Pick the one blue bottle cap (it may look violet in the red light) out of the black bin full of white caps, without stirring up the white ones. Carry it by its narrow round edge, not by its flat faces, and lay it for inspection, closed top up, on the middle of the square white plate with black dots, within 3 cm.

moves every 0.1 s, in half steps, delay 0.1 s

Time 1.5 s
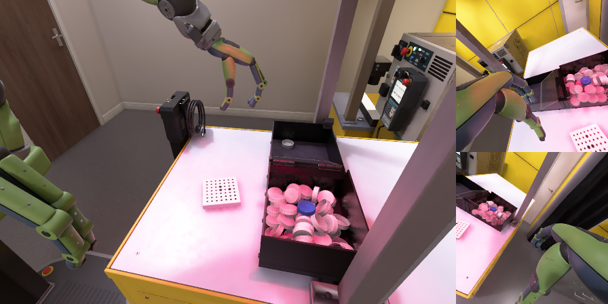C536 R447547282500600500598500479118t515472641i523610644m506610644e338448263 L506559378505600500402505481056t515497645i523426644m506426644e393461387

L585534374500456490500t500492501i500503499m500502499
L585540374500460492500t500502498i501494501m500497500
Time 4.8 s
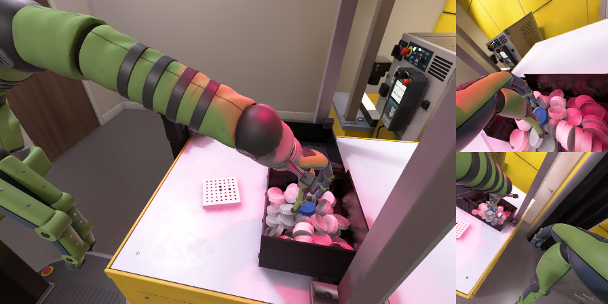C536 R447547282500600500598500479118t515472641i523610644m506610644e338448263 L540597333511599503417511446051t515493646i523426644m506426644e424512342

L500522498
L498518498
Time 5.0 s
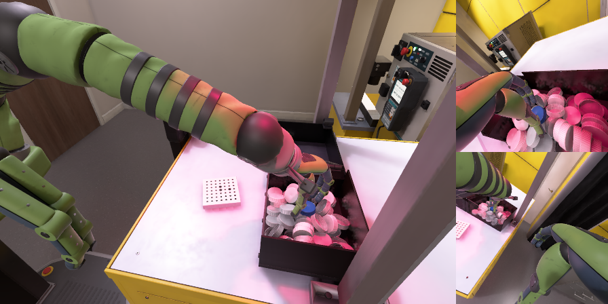C536 R447547282500600500598500479118t515472641i523610644m506610644e338448263 L541599333511599503417511446051t515493646i523426644m506426644e424513342

L498512498
L498506500
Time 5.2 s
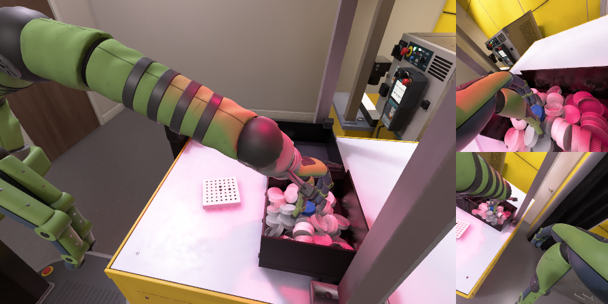C536 R447547282500600500598500479118t515472641i523610644m506610644e338448263 L541601333511599503417511446051t515493646i523426644m506426644e424515341

hold
Lt500497500i500503500m500503500
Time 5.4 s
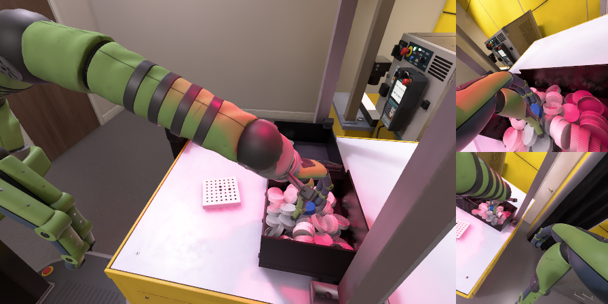C536 R447547282500600500598500479118t515472641i523610644m506610644e338448263 L541602333511599503417511446051t515493646i523426644m506426644e425515341

Lt500495500i500505500m500505500
Lt500495500m500505500
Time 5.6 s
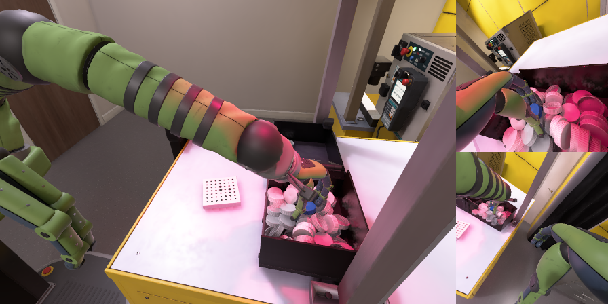C536 R447547282500600500598500479118t515472641i523610644m506610644e338448263 L541602333511599503417511446050t515492646i523427644m506427644e425515341

Lt499495500i500505500m500505500
Lt499499500i500501500m500501500
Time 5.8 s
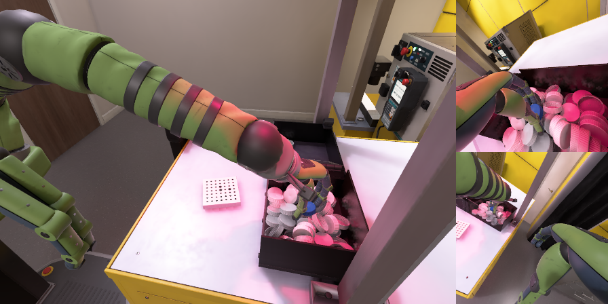C536 R447547282500600500598500479118t515472641i523610644m506610644e338448263 L541602333511599503417511446043t515488646i523430644m506430644e425515341

Lt500498500i500502499m500501499
hold
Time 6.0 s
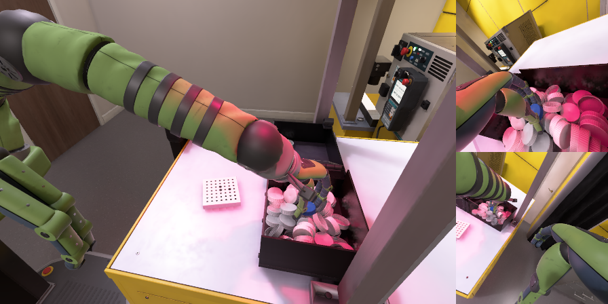C536 R447547282500600500598500479118t515472641i523610644m506610644e338448263 L541602333511599503417511446041t515487646i523431644m506431644e425515341

hold
hold
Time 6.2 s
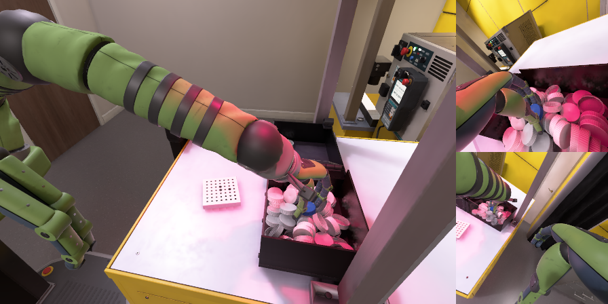C536 R447547282500600500598500479118t515472641i523610644m506610644e338448263 L541602333511599503417511446041t515487646i523431644m506431644e425515341

hold
hold
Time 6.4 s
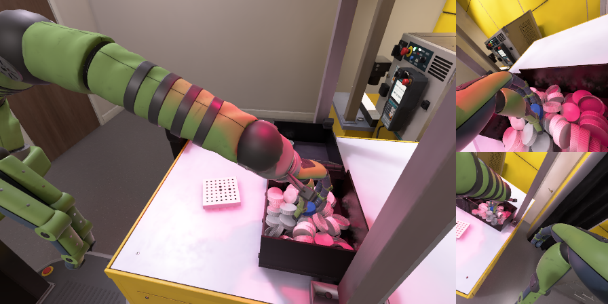C536 R447547282500600500598500479118t515472641i523610644m506610644e338448263 L541602333511599503417511446041t515487646i523431643m506430644e425515341

L498490502
L497482504
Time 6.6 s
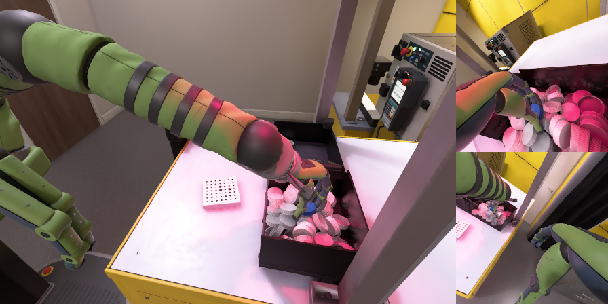C536 R447547282500600500598500479118t515472641i523610644m506610644e338448263 L541602333511599503417511446041t515487646i523431643m506430644e425515341

L495466505
L493454507
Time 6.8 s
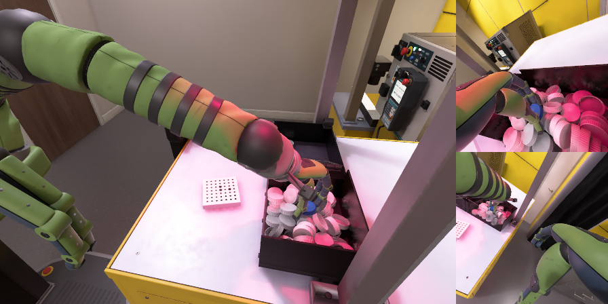C536 R447547282500600500598500479118t515472641i523610644m506610644e338448263 L541601333511599503417511446041t515487646i523431643m506430644e424515341

L491446506
L486444508
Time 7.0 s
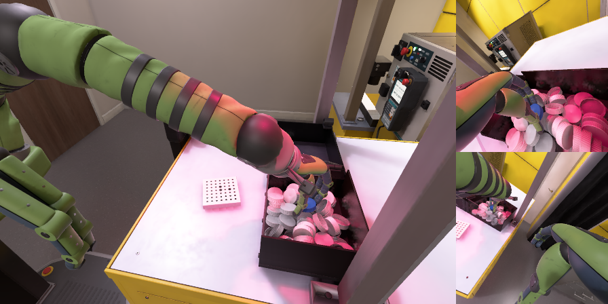C536 R447547282500600500598500479118t515472641i523610644m506610644e338448263 L540598333512599503417511446041t515487646i523431643m506430644e424513342

L488452508
L489460506
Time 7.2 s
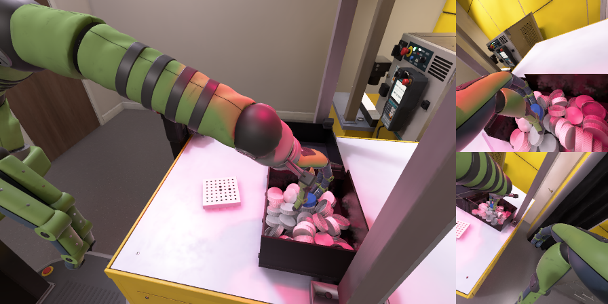C536 R447547282500600500598500479118t515472641i523610644m506610644e338448263 L540594334512599503417512446041t515487646i523431643m506430644e423510342

hold
hold
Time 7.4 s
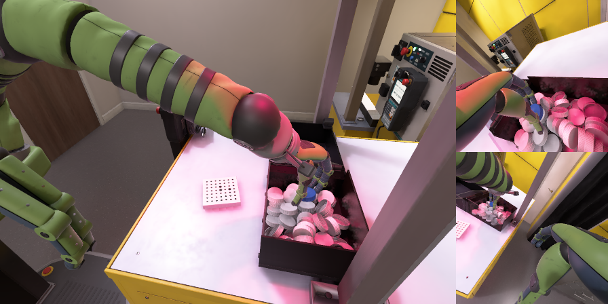C536 R447547282500600500598500479118t515472641i523610644m506610644e338448263 L539591334512599503417512446041t515487646i523431643m506430644e422507343

hold
hold
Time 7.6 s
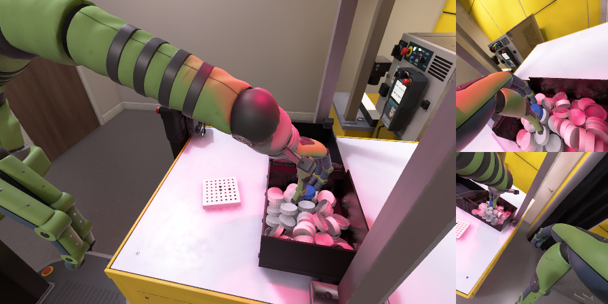C536 R447547282500600500598500479118t515472641i523610644m506610644e338448263 L539590334512599503417511446041t515487646i523431643m506430644e421506343

L498496500
hold
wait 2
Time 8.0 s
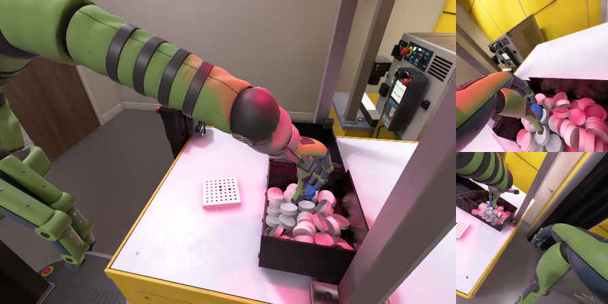C536 R447547282500600500598500479118t515472641i523610644m506610644e338448263 L539590334511599503417511446041t515487646i523431643m506430644e421506343

L493484505
L484468507
L471442515500500502500
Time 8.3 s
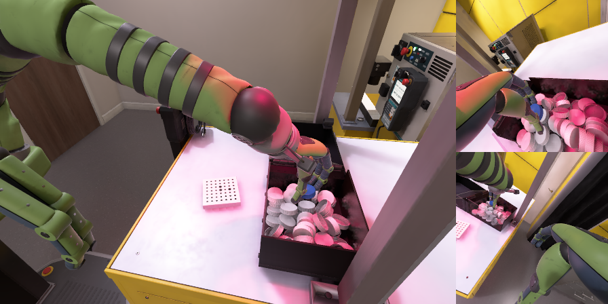C536 R447547282500600500598500479118t515472641i523610644m506610644e338448263 L539589334511599503417511446041t515487646i523431643m506430644e421506343

L451424523
L425420539499500506500
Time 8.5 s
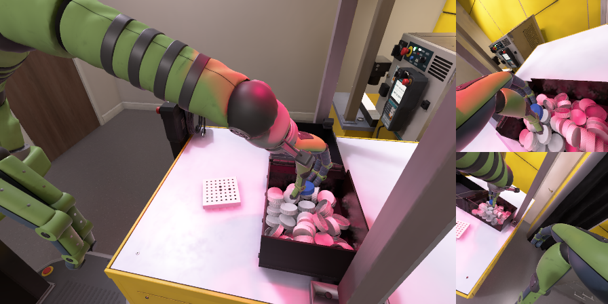C536 R447547282500600500598500479118t515472641i523610644m506610644e338448263 L537586335511599503417511446041t515487646i523431643m506430644e420502343

L399428550498500508500
L380456562500500512500
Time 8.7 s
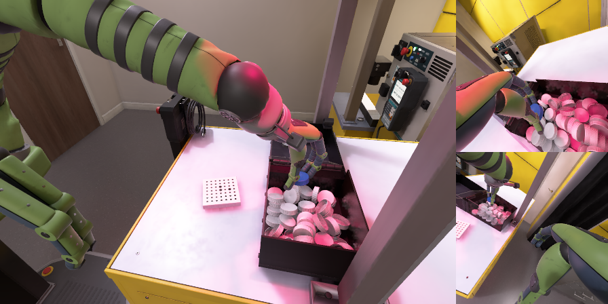C536 R447547282500600500598500479118t515472641i523610644m506610644e338448263 L533580337511599503416511446041t515487646i523431643m506430644e416495344

L369484566499500514500
L367518568499498516500
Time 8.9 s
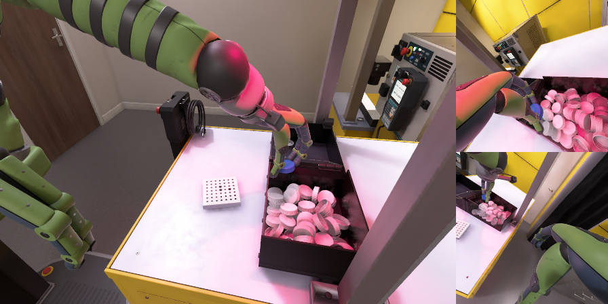C536 R447547282500600500598500479118t515472641i523610644m506610644e338448263 L525575341508600503416509446041t515487646i523431643m506430644e410485346

L369546564499498516500
L381574558499498516500
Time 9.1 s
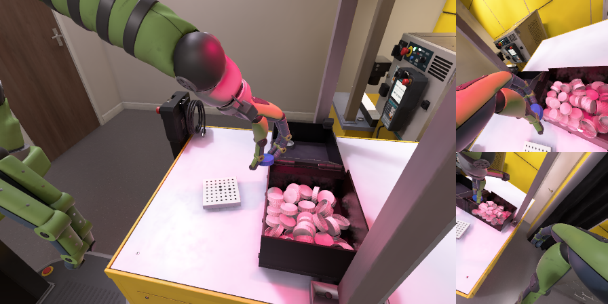C536 R447547282500600500598500479118t515472641i523610644m506610644e338448263 L515576346505600502416505446041t515487646i523431643m506430644e404478348

L392594550499500514500
L412604542
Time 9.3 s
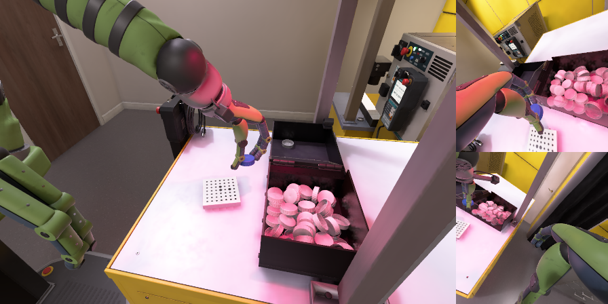C536 R447547282500600500598500479118t515472641i523610644m506610644e338448263 L505580351501600502416502446041t515487646i523431643m506430644e401474349

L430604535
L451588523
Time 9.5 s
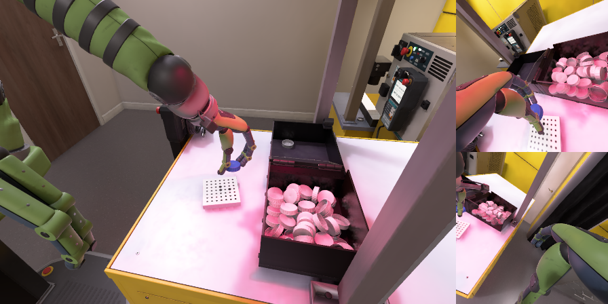C536 R447547282500600500598500479118t515472641i523610644m506610644e339448263 L496590355497600502416499446041t515487646i523431643m506430644e400475346

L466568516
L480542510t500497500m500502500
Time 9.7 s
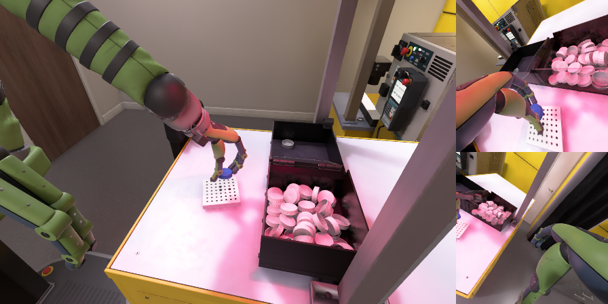C536 R447547282500600500598500479118t515472641i523610644m506610644e339448263 L493596357497600502416498446040t515486646i523431643m506431644e400476344

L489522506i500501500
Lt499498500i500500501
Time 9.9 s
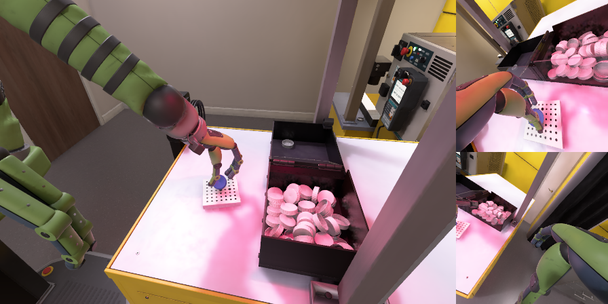C536 R447547282500600500598500479118t515472641i523610644m506610644e338448263 L491600358497600502416498446038t515485646i523432643m506432643e401478342

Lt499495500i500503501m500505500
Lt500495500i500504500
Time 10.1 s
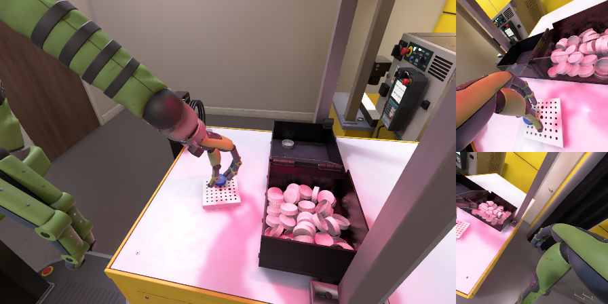C536 R447547282500600500598500479118t515472641i523610644m506610644e338448263 L491601358497600502416498446035t515483647i523433643m506433643e401479341

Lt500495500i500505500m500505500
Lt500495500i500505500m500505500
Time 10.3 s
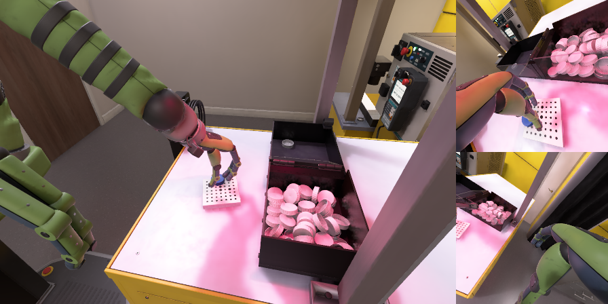C536 R447547282500600500598500479118t515472641i523610644m506610644e338448263 L491601358497600502416498446029t515480647i523435644m506436644e401479341

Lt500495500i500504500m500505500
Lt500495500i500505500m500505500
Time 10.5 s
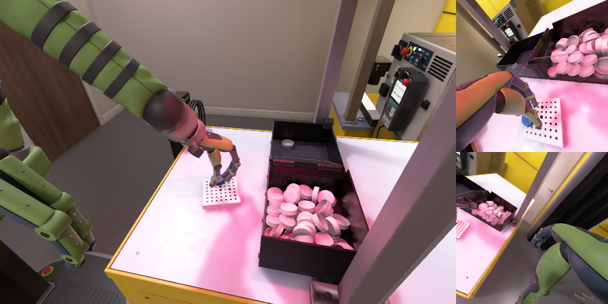C536 R447547282500600500598500479118t515472641i523610644m506610644e338448263 L491601358497600502416498446024t515477647i523438644m506439644e401479341

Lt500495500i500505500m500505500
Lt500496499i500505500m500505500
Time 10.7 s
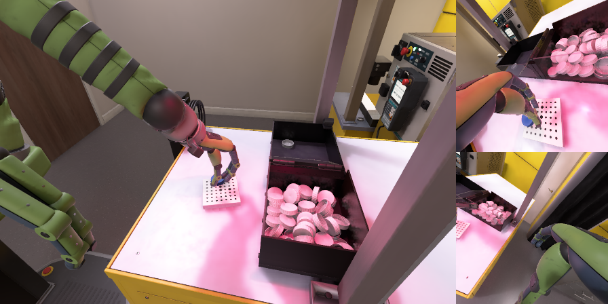C536 R447547282500600500598500479118t515472641i523610644m506610644e338448263 L491601358497600502416498446018t515474647i523440644m506442644e401479341

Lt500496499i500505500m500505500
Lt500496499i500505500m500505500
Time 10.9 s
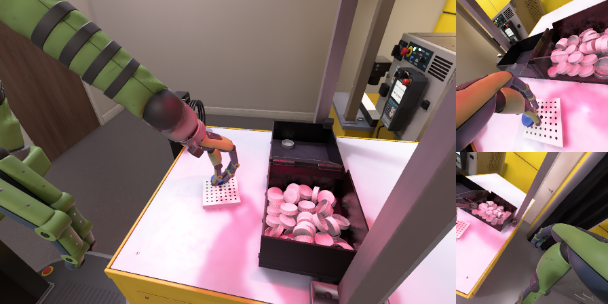C536 R447547282500600500598500479118t515472641i523610644m506610644e338448263 L491601358497600502416498446012t515472646i523444644m506445644e401479341

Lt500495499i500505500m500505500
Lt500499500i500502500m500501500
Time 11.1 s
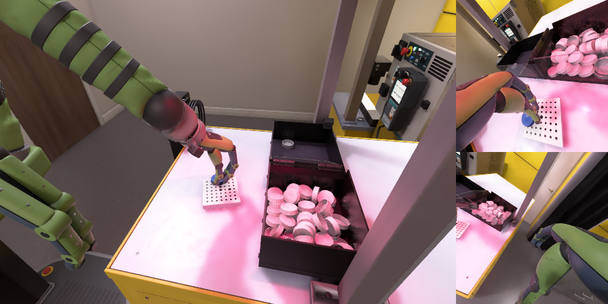C536 R447547282500600500598500479118t515472641i523610644m506610644e338448263 L491601358497600502416498446005t515468646i523447644m506448644e401479341

L495496505495498495500t500509501i500494500m500493500
L492492511490496488500t500516501i500488500m500486500
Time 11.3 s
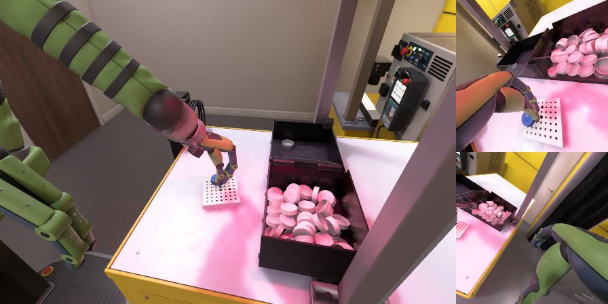C536 R447547282500600500598500479118t515472641i523610644m506610644e338448263 L491601358497600502416498446000t515465646i523449644m506451644e401479341

L489490516482494478500t500519500i500484500m500483500
L486492518477492471500t500519499i500483500m500482500
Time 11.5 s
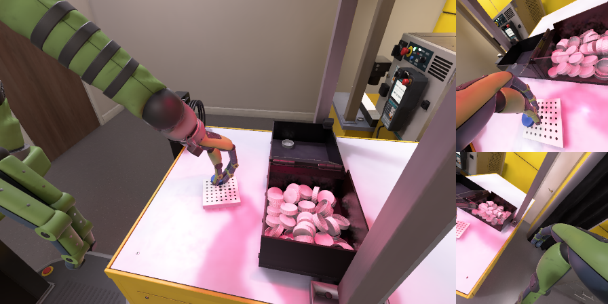C536 R447547282500600500598500479118t515472641i523610644m506610644e338448263 L491601358499600500416499445015t515473647i523443644m506444644e400478341

L486494518472492466500t500516499i500485500m500486500
L486494518470492466500i500491500
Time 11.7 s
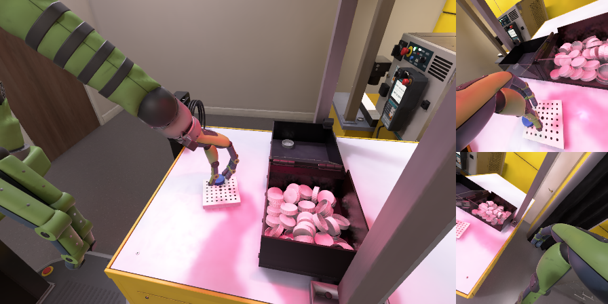C536 R447547282500600500598500479118t515472641i523610644m506610644e338448263 L490601359505600495417501444037t515484646i523433644m506432644e398478338

L487496516470492464500
L489496516470490464500
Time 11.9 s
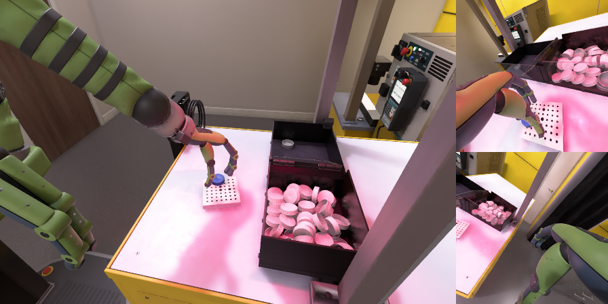C536 R447547282500600500598500479118t515472641i523610644m506610644e338448263 L490601360514598487419504442054t515493646i523424644m506425644e396480333

L489496516470490464500
L489498514468490463500e500552447
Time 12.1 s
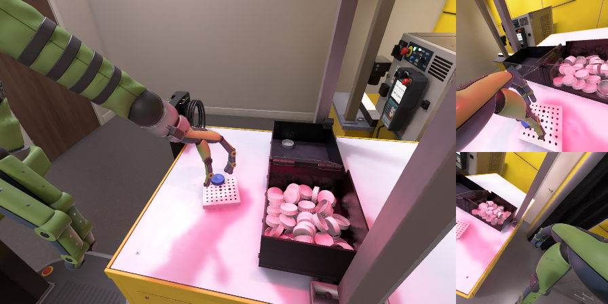C536 R447547282500600500598500479118t515472641i523610644m506610644e338448263 L489600361523595480421507440056t515495646i523424644m506424644e394483328

L489498516470490464500
L489502514470490464500
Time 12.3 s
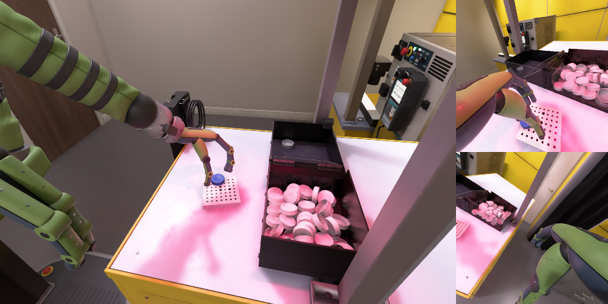C536 R447547282500600500598500479118t515472641i523610644m506610644e339448263 L489600362535589472424510436056t515495646i523424644m506424644e394488322

L489502514470490464500
L489504514470490464500
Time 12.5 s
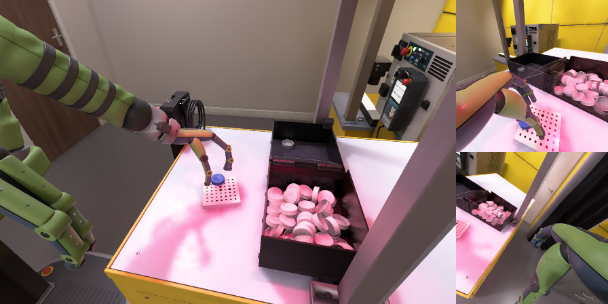C536 R447547282500600500598500479118t515472641i523610644m506610644e339448263 L489600362542585467426511434056t515495646i523424644m506424644e395491321

L489504514468490463500e530558483
L489506514468490463500
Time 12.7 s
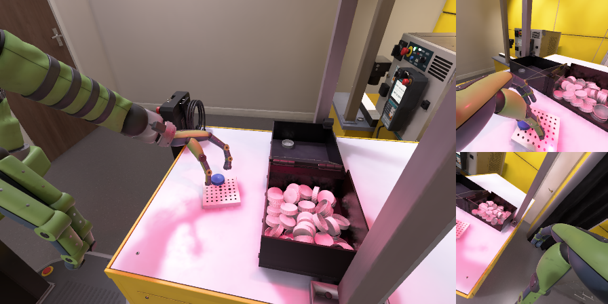C536 R447547281500600500598500479118t515472641i523610644m506610644e339448263 L489600363550578462429513431056t515495646i523424644m506424644e396494319

L487506514468490463500
L489508512470490464500
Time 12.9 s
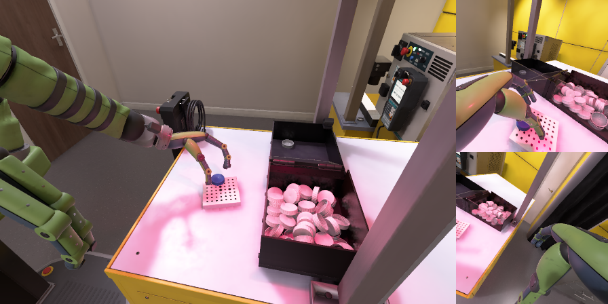C536 R447547282500600500598500479118t515472641i523610644m506610644e339448263 L489600363558569458432514428056t515495646i523424644m506424644e399499318

L489508514470490464500
L489510514470492464500e542568504
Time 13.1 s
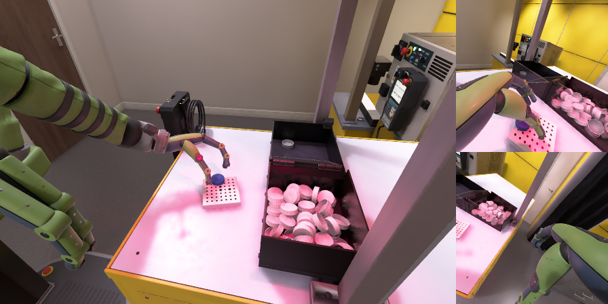C536 R447547281500600500598500479118t515472641i523610644m506610644e339448263 L489600364566560454435514425056t515495646i523424644m506424644e401503318

L489512516470492464500e544570506
L488514518474492466500
